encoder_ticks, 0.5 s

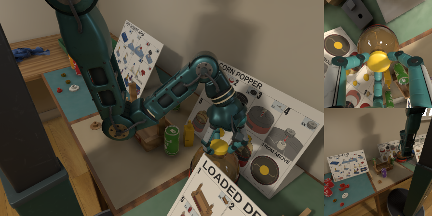R joints 38 2 132 -18 -97 -159, 312 -222 963, 0 1 -100, -40 92 1, 44, tips 0 -29 151, 27 16 152, -26 15 152. Torso joints 745. Base. Camera -112 -481 1455, 51 61 -60, 77 -64 -1
2478,2068,3547,1842,941,234,44,0,-29,151,27,16,152,-26,15,152,745,0,0,2048

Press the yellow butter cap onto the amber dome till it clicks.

2478,2057,3525,1843,973,244,30,0,-1,137,-12,-3,127,13,-3,128,744,0,0,2048
